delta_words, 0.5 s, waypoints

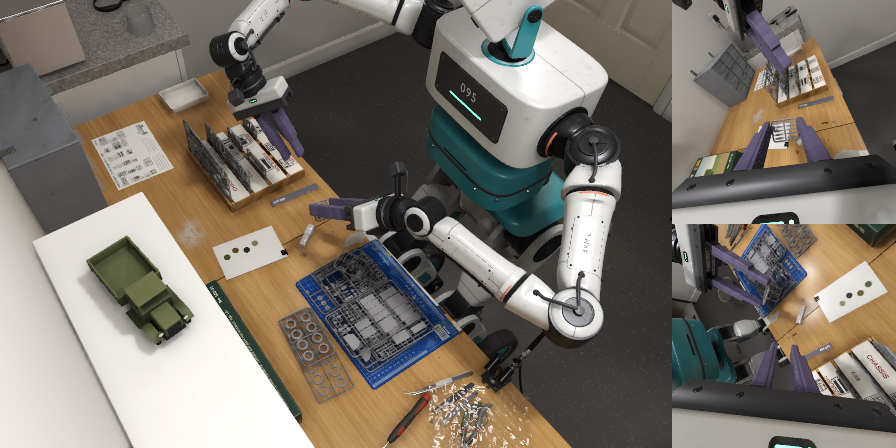R -75 931 922, 46 86 -22, -85 49 17, 24. L -1 964 794, -71 51 49, 69 38 61, 48. Base. Camera 1127, 2 79 61, 100 -2 0

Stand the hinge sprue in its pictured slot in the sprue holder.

R right 34 up 6 near 74 tipnear 6 cw 13 tipright 9 L left 10 up 12 away 14 tipaway 3 ccw 1 tipleft 5 close 6 B499500500
